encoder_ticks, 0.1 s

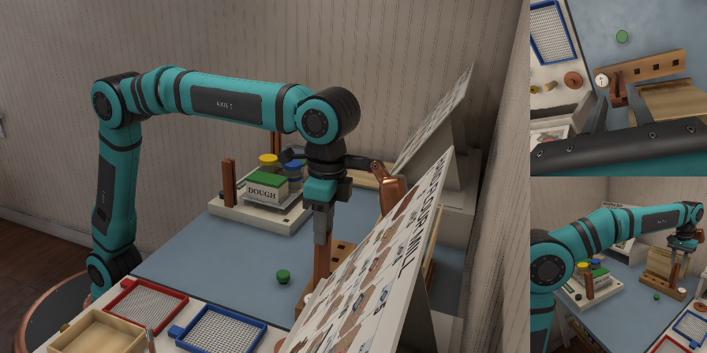R joints 30 14 75 0 91 -12, 701 -371 174, 0 0 -100, 31 95 0, 38. Base. Camera 674 -1053 616, -10 89 -44, 99 11 -2
2391,2208,2900,2049,3081,1909,38,0,0,2048

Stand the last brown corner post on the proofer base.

2391,2204,2945,2049,3038,1909,38,0,0,2048
